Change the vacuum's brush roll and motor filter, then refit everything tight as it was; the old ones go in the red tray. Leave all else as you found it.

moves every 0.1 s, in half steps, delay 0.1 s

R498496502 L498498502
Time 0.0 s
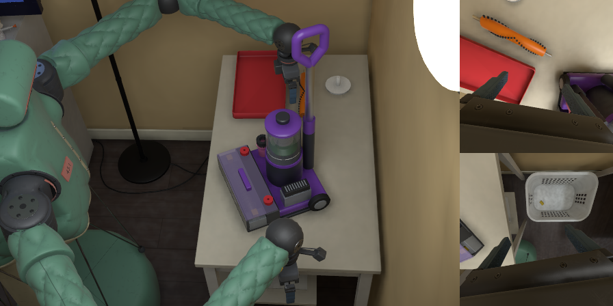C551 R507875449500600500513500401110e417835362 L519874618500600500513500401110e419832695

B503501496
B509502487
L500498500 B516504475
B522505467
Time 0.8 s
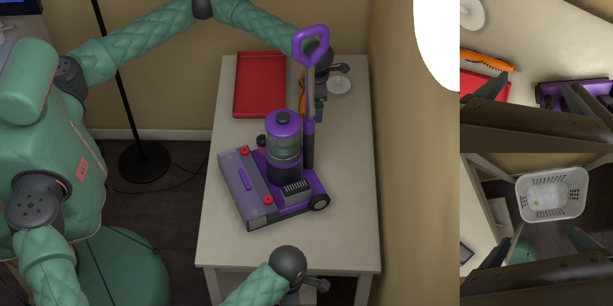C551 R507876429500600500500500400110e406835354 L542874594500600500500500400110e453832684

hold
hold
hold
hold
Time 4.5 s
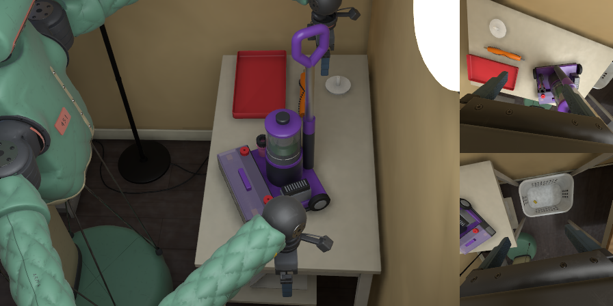C551 R507819428500600500499500400110e405780354 L542818594500600500499500400110e454777684

R498452502e515462506 L498454502e509462487
R496456502e513464507 L496458502e509464489
R496458502e513464507 L496458502e509464489
R498454502e515460506 L498454502e509460487
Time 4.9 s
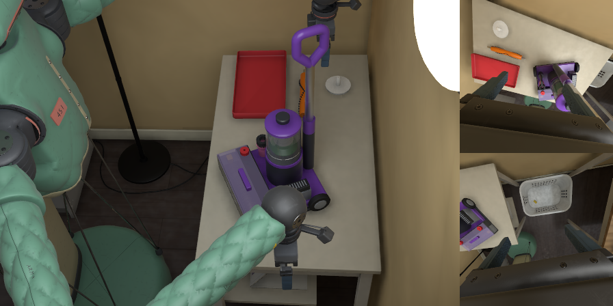C551 R507810428500600500499500400110e405771353 L542809594500600500499500400110e454768684

R498452502e515460506 L498452502e509462487
R498454502e515462506 L498454502e509464487
R498454502e515462506 L496456502e509464487
R496454502e515462506 L496456502e509464487
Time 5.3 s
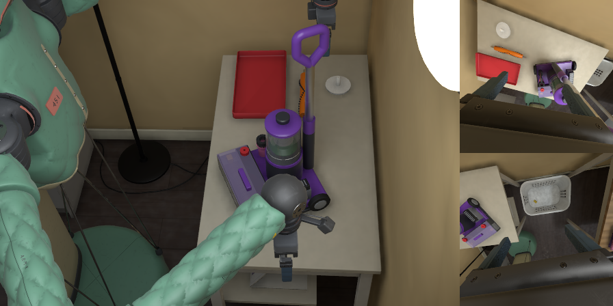C551 R507801428500600500499500400110e405762353 L542799594500600500499500400110e454758684

R496454502e515464506 L498456502e509466487
R498460502e515468506 L498462502e509466487
R498458502e515466508 L498458502e511466487
R498452502e515462508 L498452502e511462487
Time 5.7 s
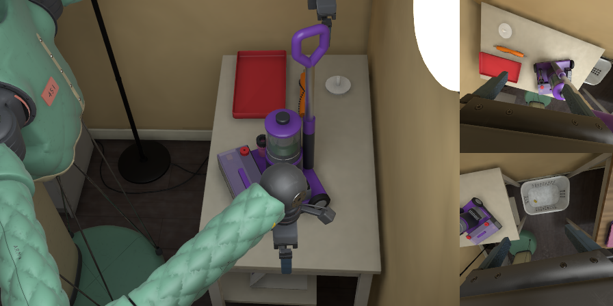C551 R507792428500600500499500400110e405753353 L542790594500600500499500400110e454750684

R496454502e515460506 L496454502e509460487
R496454502e515460506 L496454502e509460487
R496454502e515464508 L496456502e511464487
R498456502e517462508 L498458502e511464487
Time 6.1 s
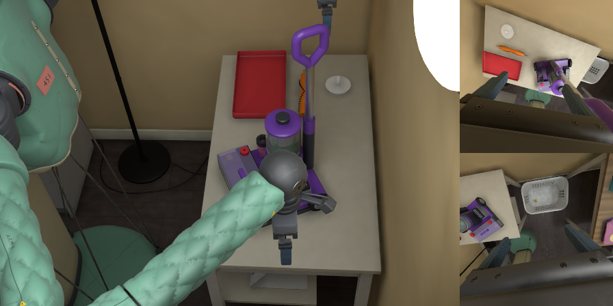C551 R507782428500600500499500400110e405743353 L542781594500600500499500400110e454740684

R498464502e515468508 L498466502e511470487
R498470502e515470506 L498470502e509474487
R498476502e515476506 L496476502e509478487
R496480502e513488507 L496484502e511490489
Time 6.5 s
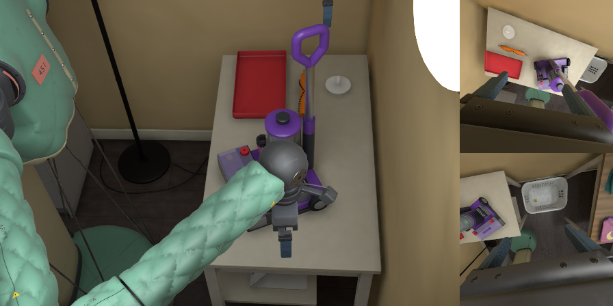C551 R507776428500600500499500400110e405736353 L542775594500600500499500400110e453733684

R496488502 L496490502e509498489
hold
hold
hold
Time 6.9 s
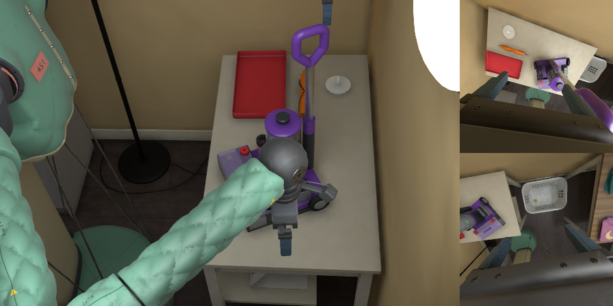C551 R507775428500600500499500400110e405735353 L542774594500600500499500400110e453732684

R500514516493498495460 L481512510500514500460
R500536532489498489460 L462532516500532502460
R502560550484498484460 L442556523500550504460
R505578562479496476460 L426574523500566504460
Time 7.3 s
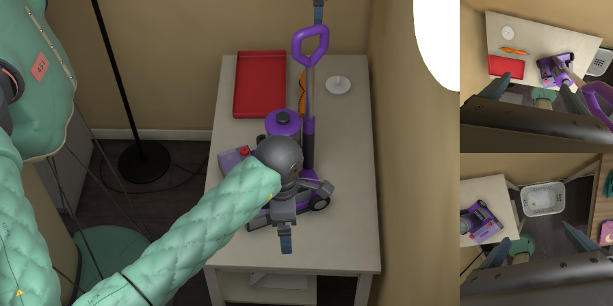C551 R507782432505600494500494400098e406736354 L537779595499600501483501402089e451734687

R504592572479498474463 L421584515500574504472e473536525
R503598578481502472500 L416592504503580506500e480534516
R501598576487506473500 L418592491505580506500e489532507
R499600579491512475500 L418596485505580506500e492536503
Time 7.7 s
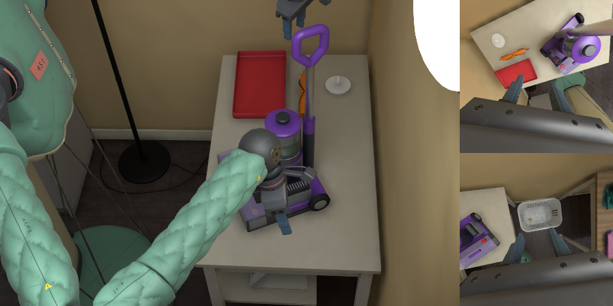C551 R509802448524595479497479402050e415744359 L520799598497600504432500427050e443741695

R497596579495518476500 L417592481502580504500e494540499
R493592579499522478500 L419592481502580504500e494534501
R487594582502528482500e562570563 L415594482501582506500
R487588580507534487500e558572568 L417590481501580506500
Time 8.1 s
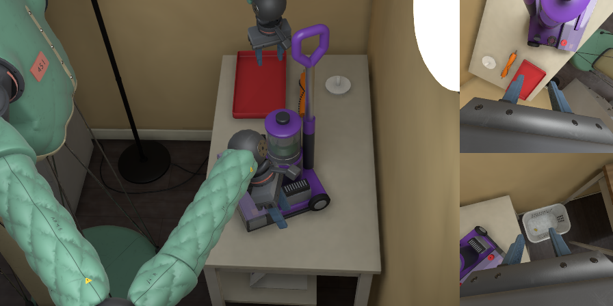C551 R508827467536589471476479405050e430761372 L500823593497600509401498487050e439749697

R485586580513540492500e550576571 L419592481498580504500
R481590581518544496500 L421594477496580504500
R479588581522548501500 L427592474496580504500
R477588583527550509500 L432592470496582504500
